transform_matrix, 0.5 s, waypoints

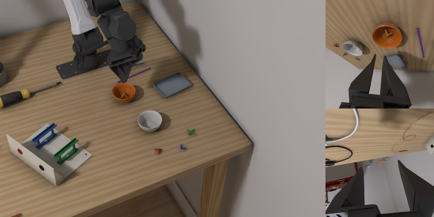R 320 -339 120, 58 39 -72, -41 90 15, 75. L 253 341 86, 36 29 -89, -80 59 -12, 17. Camera 1315 -101 1167, -61 33 -73, 46 89 2
right matrix: -0.705 -0.413 0.577 0.320 -0.211 0.898 0.385 -0.339 -0.677 0.150 -0.721 0.120; gripper: 0.075
left matrix: -0.488 -0.797 0.356 0.253 -0.751 0.591 0.294 0.341 -0.445 -0.124 -0.887 0.086; gripper: 0.017

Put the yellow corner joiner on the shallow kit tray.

left matrix: -0.630 -0.659 0.411 0.243 -0.544 0.752 0.373 0.342 -0.554 0.011 -0.832 0.064
